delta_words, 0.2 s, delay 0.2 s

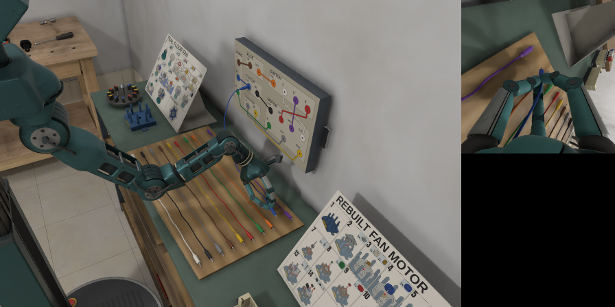R 139 861 797, 43 66 -62, -55 -36 -76, 0, tips 0 -3 152, 12 7 151, -6 3 154. Base. Camera 1766, 1 63 77, 100 -2 0

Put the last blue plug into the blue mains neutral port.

R left 6 up 6 away 1 ccw 1t500511494i490494495m516490489 B500500500
